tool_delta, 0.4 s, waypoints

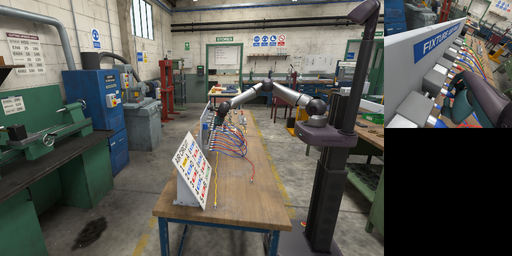R 162 505 1540, -29 96 4, 14 0 99, 8, tips 18 31 106, 18 63 108, 7 44 63, -11 43 56, -22 42 51. Base. Camera 709, -1 31 95, 100 2 0

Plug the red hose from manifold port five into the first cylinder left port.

R467491454501500497507t499495500i499505500m499499510r500497509l500499508 B500500500
